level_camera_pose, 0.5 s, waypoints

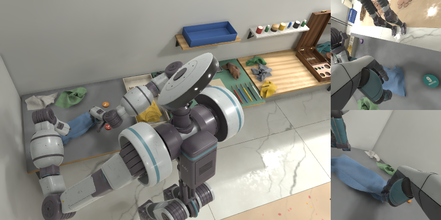R -285 1494 1049, -18 96 19, -65 -26 71, 0, tips 21 53 152, 30 65 156, 6 55 151. L -477 1423 919, -43 78 45, -88 -48 -1, 30, tips 21 -32 153, 30 -84 155, 6 -83 155. Base. Camera 1531, 8 78 61, 99 -10 0
R429874512482596519435474571000t500500500i500500500m500500500 L381856480457578545412452499030t500500500i500500500m500500500 B500500500

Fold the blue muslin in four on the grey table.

Rt504528487i498476489m501496498 L381855482450578538413456477030
